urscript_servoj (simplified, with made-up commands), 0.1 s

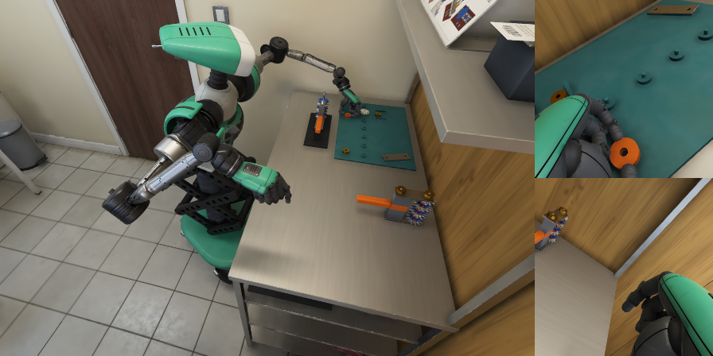R joints 141 113 -89 132 -95 74 -160, 414 -404 253, 31 1 -95, 95 0 31, 39, tips 15 10 125, 16 84 126, 7 44 74, -10 40 66, -21 39 59. L joints -51 105 45 78 136 -43 -28, 569 440 9, -5 -32 -95, -98 21 -1, 16, tips 17 -24 106, 17 -66 108, 7 -43 68, -10 -41 60, -21 -40 54. Torso joints 170. Base. Camera 542 -860 815, -21 67 -71, 96 30 -1
right: servoj([2.4628, 1.9718, -1.5616, 2.3067, -1.6542, 1.2995, -2.7904])
right: rq_move(151)
right: set_thumb([0.015, 0.010, 0.125])
right: set_index([0.016, 0.084, 0.126])
right: set_middle([0.007, 0.044, 0.074])
right: set_ring([-0.010, 0.040, 0.066])
right: set_little([-0.021, 0.039, 0.059])
left: servoj([-0.8966, 1.8249, 0.7908, 1.3582, 2.3807, -0.7445, -0.4833])
left: rq_move(213)
left: set_thumb([0.017, -0.024, 0.106])
left: set_index([0.017, -0.066, 0.108])
left: set_middle([0.007, -0.043, 0.068])
left: set_ring([-0.010, -0.041, 0.060])
left: set_little([-0.021, -0.040, 0.054])
set_torso([0.170])
set_base([0.000, 0.000, 0.0000])

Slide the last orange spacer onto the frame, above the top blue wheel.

right: servoj([2.4633, 1.9733, -1.5609, 2.3075, -1.6535, 1.2999, -2.7912])
right: rq_move(150)
left: servoj([-0.7827, 1.7805, 0.7803, 1.4117, 2.2845, -0.8166, -0.3950])
left: rq_move(220)
left: set_thumb([0.017, -0.025, 0.106])
left: set_index([0.017, -0.063, 0.107])
left: set_middle([0.007, -0.043, 0.069])
set_base([0.000, 0.000, -0.0004])
